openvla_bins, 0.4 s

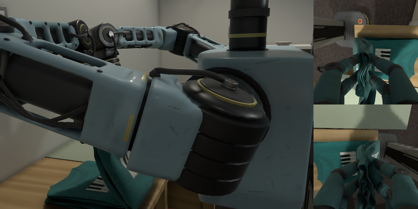R -91 36 736, 24 95 18, 92 -17 -34, 1, tips 19 -4 131, 19 14 131, -19 10 132, -19 -8 132. L -130 67 613, 24 95 18, -92 17 34, 1, tips 19 6 131, 19 -11 132, -19 -13 132, -19 5 132. Base. Camera 413, -3 -97 -25

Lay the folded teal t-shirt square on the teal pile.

120 126 130 126 129 123 1 128 128 128 128 128 128 128 128 128 128 128 128 121 127 131 127 129 123 0 128 128 128 128 128 128 128 128 128 128 128 128 128 128 128
